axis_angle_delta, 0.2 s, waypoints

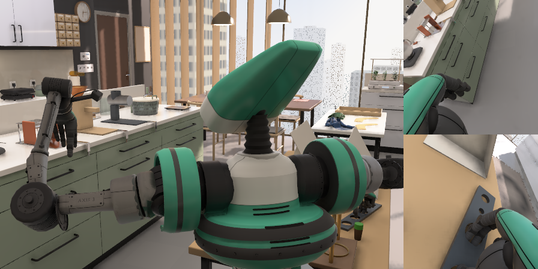R 531 -660 795, -1 0 -100, 51 -86 0, 35, tips 15 21 124, 23 73 125, 7 70 125, -10 40 62, -21 40 56. L 415 456 1175, 0 0 -100, -100 0 0, 96, tips 15 12 123, 21 -106 124, 4 -106 125, -13 -107 122, -28 -104 102. Base. Camera -797 350 1470, 95 -24 -21, -24 -97 0

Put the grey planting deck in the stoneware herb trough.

right position: 0.0 0.0 0.0; rotation: 0.53 0.84 0.10 0.1; gripper: 2.0; thumb: 0.1 1.1 -0.2; index: 0.0 -0.7 -0.1; middle: -0.1 -0.6 -0.2; ring: 0.0 0.0 -0.3; little: 0.0 0.0 -0.2
left position: 0.0 0.0 0.0
base: 0.0 0.0 0.0
